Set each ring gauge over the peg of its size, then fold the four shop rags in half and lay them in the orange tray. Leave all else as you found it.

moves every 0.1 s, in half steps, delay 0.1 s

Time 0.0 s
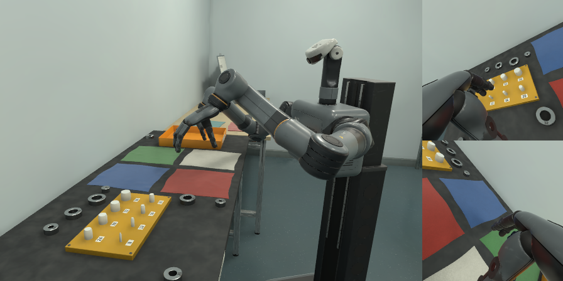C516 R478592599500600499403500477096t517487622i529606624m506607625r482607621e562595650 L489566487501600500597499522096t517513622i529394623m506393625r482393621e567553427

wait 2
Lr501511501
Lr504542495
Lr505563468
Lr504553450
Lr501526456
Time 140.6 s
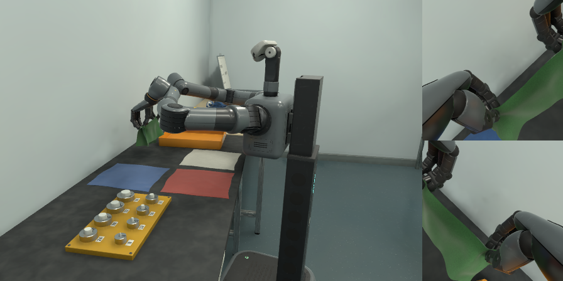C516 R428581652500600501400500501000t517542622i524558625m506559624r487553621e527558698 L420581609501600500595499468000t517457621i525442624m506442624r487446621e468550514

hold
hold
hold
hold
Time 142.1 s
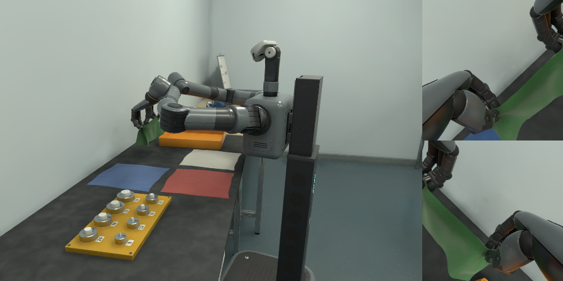C516 R430579652500600501400500501000t517542622i524558625m506559624r487553621e528557699 L422579609501600500595499468000t517457621i525442624m506442624r487446621e468549514

R541468520 L541468520
R541480536 L543480536e490484525
R540492547499498498500 L541494549
R537500552 L540500553
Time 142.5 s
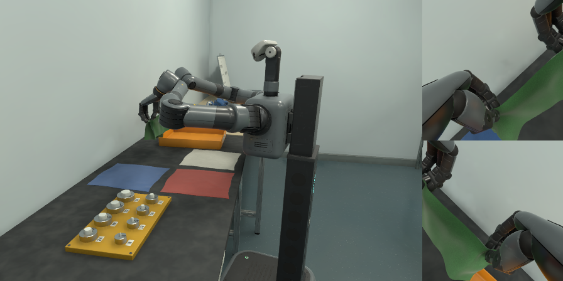C516 R439574659500600501400500500000t517542622i524558625m506559624r487553621e536556705 L431574616500600500595500469000t517457621i525442624m506442624r487446621e466547519

R537502552 L540502553
R540500553 L541500551
R539498551 L541500551
R539498551500498500500 L542498553500498500500
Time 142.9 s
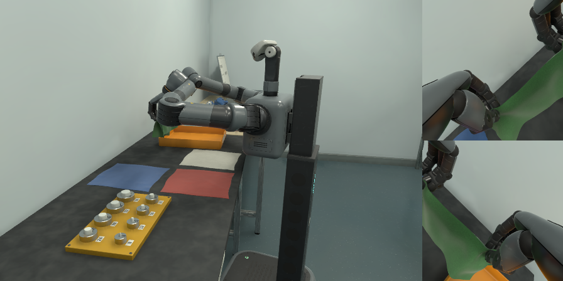C516 R446574669500600500400500500000t517542622i524558625m506559624r487553621e544556710 L438574626500600500595500469000t517457621i525442624m506442624r487446621e464547527

R539500551 L539500551
R538500554 L540500553
R538500554e556486516 L540500553e497492555
R539500551 L539500551e499492556
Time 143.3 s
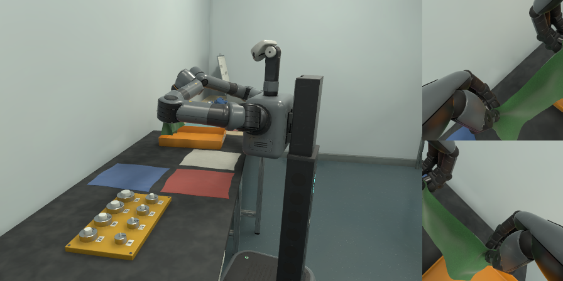C516 R454574680500600500400500499000t517542622i524558625m506559624r487553621e556556715 L447574637500600500595500470000t517457621i525442624m506442624r487446621e462547539

R539498551 L541500551e501494556
R539500549500498500500 L541500551e503494555
R539502551 L541498551502498499500e506494559
R538500554 L539500551e509490556
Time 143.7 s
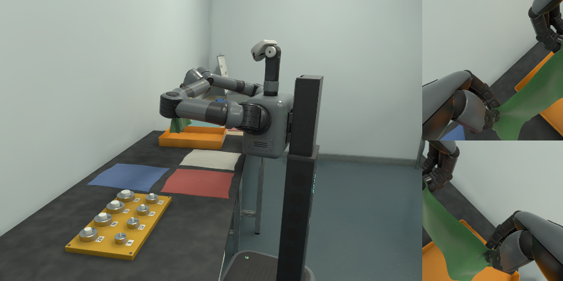C516 R464574693500600500400500498000t517542622i524558625m506559624r487553621e572551717 L457574650500600500596500471000t517457621i525442624m506442624r487446621e462545554

R537498552 L539500551e512492557
R539498551499500498500 L541500551
R539498551 L541498551
R539500551499498498500 L541500551
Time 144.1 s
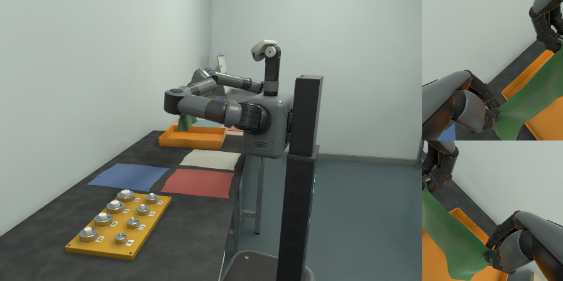C516 R471574703500600500400500498000t517542622i524558625m506559624r487553621e581548717 L465574660500600500596500471000t517457621i525442624m506442624r487446621e464544564

R537500552 L539500551
R537502552 L539504551
R536506548 L539508549500498500500
R530522540 L532524541
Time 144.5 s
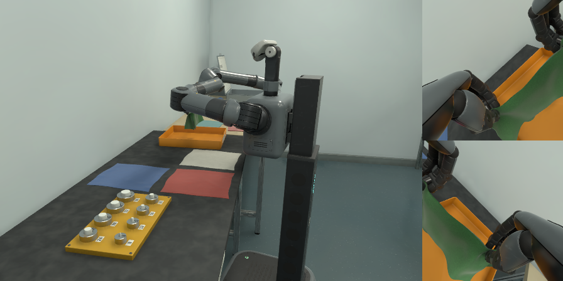C516 R479575715500600500400500497000t517542622i524558625m506559624r487553621e591542715 L473575671500600500596500471000t517457621i525442624m506442624r487446621e469543576

R523540529 L523540529e514510527
R513552515 L513552515e506514513
R504554505 L504552505
R500544500 L499544498
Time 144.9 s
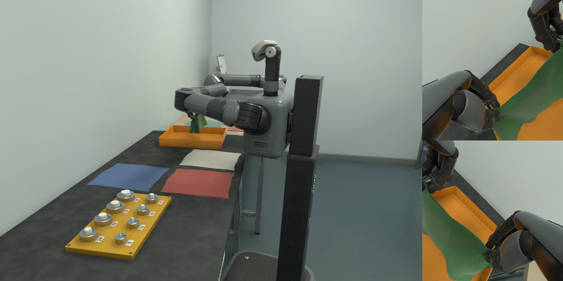C516 R484584720501600500400501498000t517542622i524558625m506559624r487553621e597539713 L478584677500600499596500472000t517457621i525442624m506442624r487446621e473545583

R499530498 L499530498
R499514498 L500514500
L502504499
R502500499
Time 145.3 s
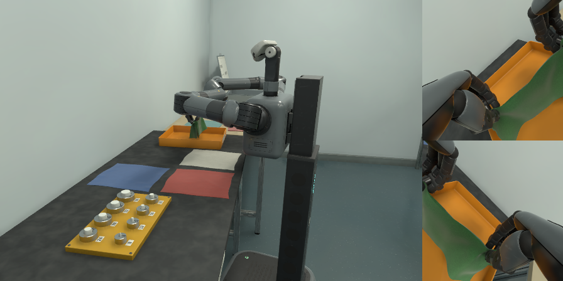C516 R483589720501600500400501498000t517542622i524558625m506559624r487553621e597540713 L477589677500600500596500472000t517457621i525442624m506442624r487446621e472548583

hold
hold
hold
hold
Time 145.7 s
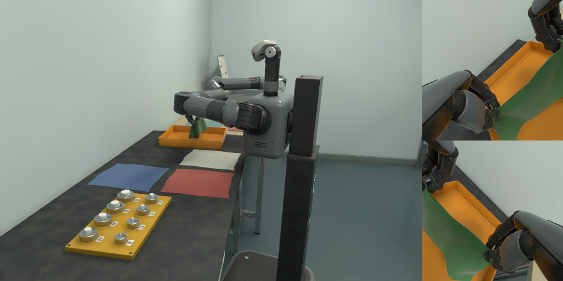C516 R484589720501600500400501498000t517542622i524558625m506559624r487553621e597540713 L478590677500600500596500472000t517457621i525442624m506442624r487446621e472548583

hold
hold
hold
hold
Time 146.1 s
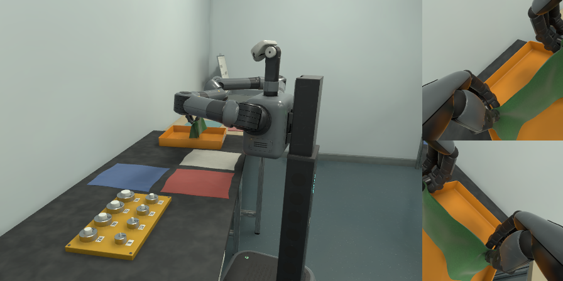C516 R484589720501600500400501498000t517542622i524558625m506559624r487553621e597540713 L478590677500600500596500472000t517457621i525442624m506442624r487446621e472548583

hold
hold
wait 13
R500508500501498502500 L500506500
R498516501 L500514500
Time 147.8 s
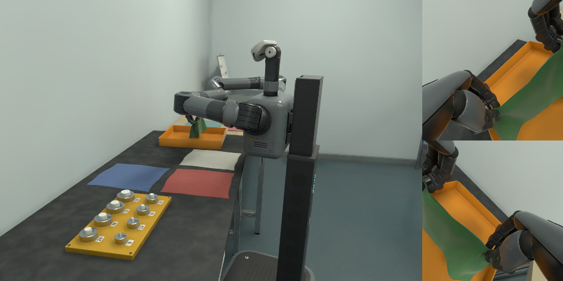C516 R484589720500600500400500498000t517542622i524558625m506559624r487553621e597540713 L478590677500600500596500472000t517457621i525442624m506442624r487446621e472548583

R494522500 L496522499
R490524501 L490524501
R482520503 L482520501
R474514503 L474514503
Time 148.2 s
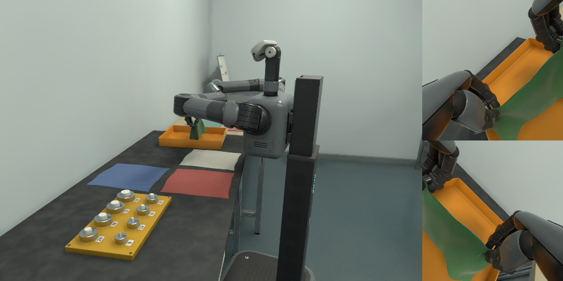C516 R482594720500600500400500497000t517542622i524558625m506559624r487553621e596542714 L476594677500600500596500472000t517457621i525442624m506442624r487446621e472550582

R469510502 L469510502
R470510504 L469510502
R470510504 L469510502
R472512504 L469512502
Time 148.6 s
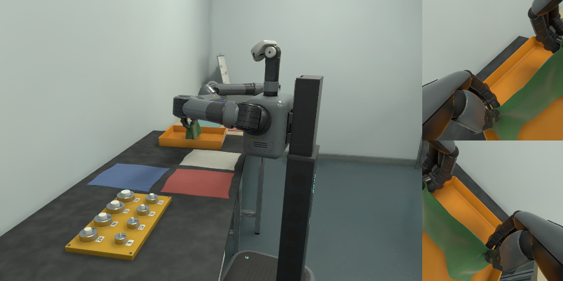C516 R475597721500600500400500497000t517542622i524558625m506559624r487553621e590549716 L470597677500600500596500472000t517457621i525442624m506442624r487446621e471552581

R472514504 L472514504
R471514502 L472514504
R473514501 L474514503e496500495
R474516503 L474516503
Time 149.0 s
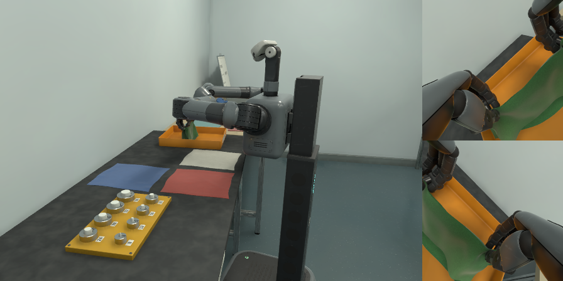C516 R469600722500600500400500497000t517542622i524558625m506559624r487553621e584555717 L463600678500600500596500472000t517457621i525442624m506442624r487446621e471553581

R474518503 L474516503
R474516503 L474518503
R474518503 L474518503
R476520503 L475520501
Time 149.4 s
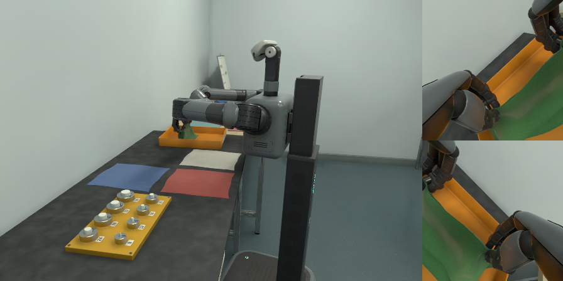C516 R463604722500600500400500497000t517542622i524558625m506559624r487553621e578560718 L458604679500600500596500472000t517457621i525442624m506442624r487446621e470554581

R478520502 L478522502
R480522503 L480522501
R480522503 L480522503
R478524502 L480522503
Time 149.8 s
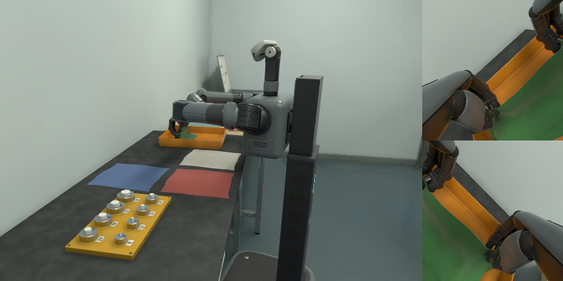C516 R459608723500600500400500497000t517542622i524558625m506559624r487553621e573564717 L453608680500600500596500472000t517457621i525442624m506442624r487446621e470557581

R478524502 L480524501
R480524501 L480526501
R484522500 L482524501
R486522502 L486520502
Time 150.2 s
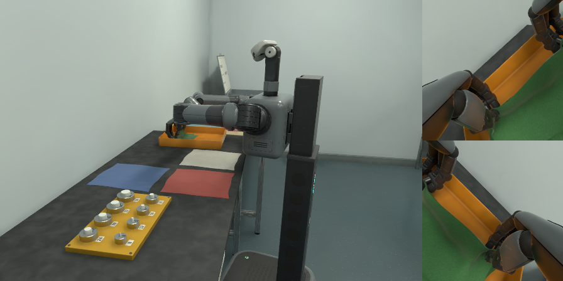C516 R454614724500600500400500497000t517542622i524558625m506559624r487553621e568568716 L448614680500600500596500472000t517457621i525442624m506442624r487446621e471559581

R490518503 L490516501
R494512500 L494512500
R496506501 L496506499
hold
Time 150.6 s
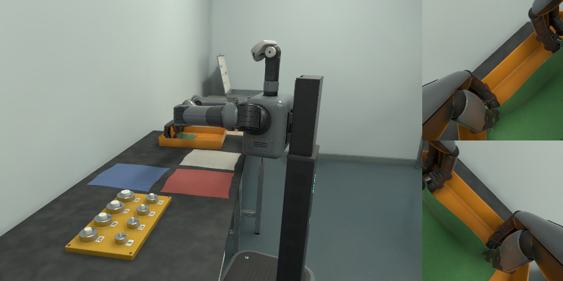C516 R452617724500600500400500497000t517542622i524558625m506559624r487553621e565570716 L446617680500600500596500472000t517457621i525442624m506442624r487446621e471561581

L500500500
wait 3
Rt501512495i499491496m500497498r500504500 Lt501490495i499508497m500503498r500497500
Rt500496500i500502499m500504500r499509500 Lt500505501i500498500m500496500r499491500
Rt499485501i501509500m500509500r499513500 Lt499516503i501491501m500491501r499492499
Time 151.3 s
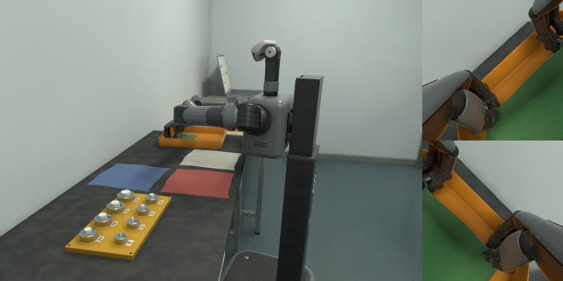C516 R452617724500600500400500497000t517542622i524558624m506559624r487554621e565570716 L446617681500600500596500472000t517457621i525442624m506441624r487444621e471561582

Rt499482502i501511501m500509501r499509500 Lt499518503i501490501m500490501r499489500
Rr499508500
Rt500494501i500504500 Lt500506500m500498500
hold
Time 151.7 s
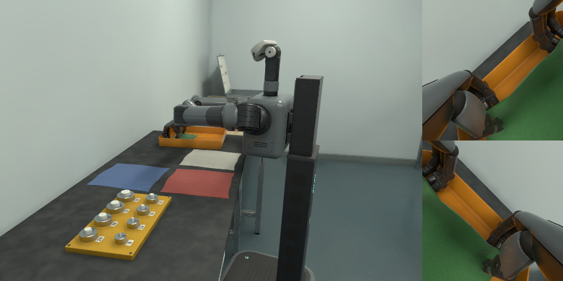C516 R452617724500600500400500497027t516525624i525568625m506568625r486567621e565570716 L446617681500600500596500472027t516475624i525432625m506432625r486432621e471561582

hold
Rt500501500
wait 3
R501488498 L500488500m500499500r500499500e499488498
R501476498t500499500i500501500m500501500r500501500 L500476500t500501500i500499500r500498500e498480501
R500462500e503478503 L501464498
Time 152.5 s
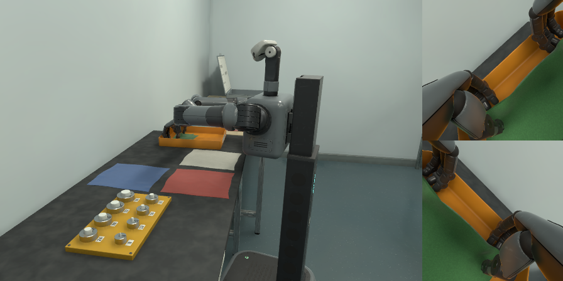C516 R452616724500600500400500497026t517526624i525568624m506568625r486568621e565569716 L446616681500600500596500472026t517475624i525431625m506432625r486432621e471561582

R501456498t500497500i500502500m500502500r500502500e503476503 L501456498t500502500i500498500m500498500r500498500
R503450497r500502500 L503452497t500502500
R507454494i500502500m500502500r500502500 L507454494t500502500i500498500m500498500r500498500
R509454489t500497500i500503500m500503500r500503500 L512454490t500503500i500498500m500497500r500497500
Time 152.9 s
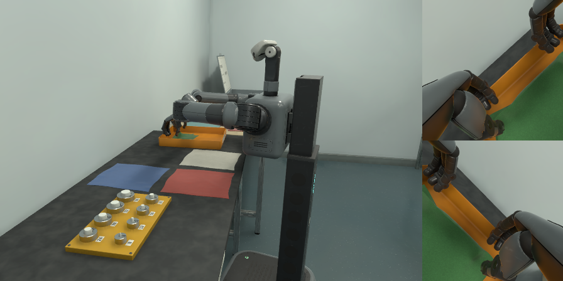C516 R452607724500600500400500497030t516523624i526570624m506570625r485570621e566565716 L446607680500600500596500472030t517476624i526430625m506430625r485430621e471556581

R513458486t500498500i500502500r500502500 L515456486i500498500r500498500
R517456485t500496500i500503500m500504500r500504500 L514456484t500504500i500497500m500496500r500497500
R516458483t500498500m500502500r500502500 L517458485t500502500i500498500m500498500
R517462485t500496500i500504500m500504500r500504500 L515460486t500504500i500496500m500496500r500496500
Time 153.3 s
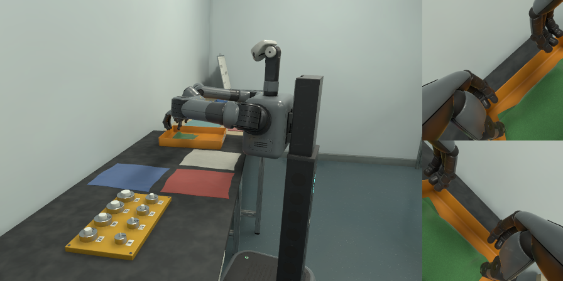C516 R455598721500600500400500497036t516521624i526573624m506573625r485573621e568561717 L449598678500600500596500472035t516479623i526427625m506427625r485427621e469552578

R515464486t500498500i500502500m500501500r500501500 L515466487t500502500i500498500m500498500r500498500
R511472489t500497500i500503500m500503500r500503500 L511472489t500504500i500497500m500497500r500497500
R508480492 L508480492
hold
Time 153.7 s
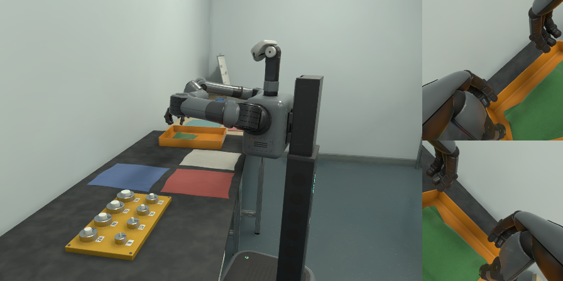C516 R458590718500600500400500497042t516518624i526576625m506576625r485576621e571558718 L452590675500600500596500472042t516482623i526424625m506424625r485424621e468549576

L500498500
hold
hold
R506508500
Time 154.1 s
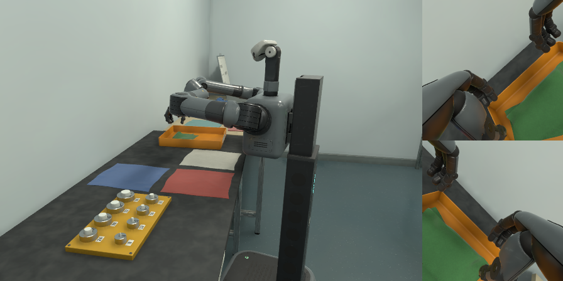C516 R458589718500600500400500497045t516516624i526577625m506578625r485578621e571558718 L453589674500600500596500472045t516484623i526423625m506422625r485422621e468548576

R511516501499502496500
R517526502500504494500
R519532503500504494500
R521536502500502494500
